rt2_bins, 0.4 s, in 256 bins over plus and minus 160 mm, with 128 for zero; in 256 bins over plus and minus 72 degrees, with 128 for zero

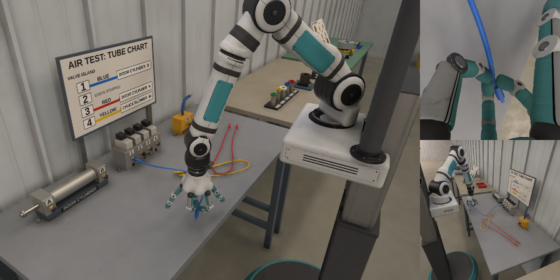R 390 306 52, 0 0 -100, -63 78 0, 2, tips 0 -7 133, 95 -30 143, 11 10 133, -5 2 134, -93 -30 144. Base. Camera -3 1024 771, 38 -78 -49, -89 -46 3

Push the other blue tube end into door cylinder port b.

0 179 136 129 128 128 73 247 128 133 123 128 128 128 126 125 124 131 124 122 130 129 129 128 128 128
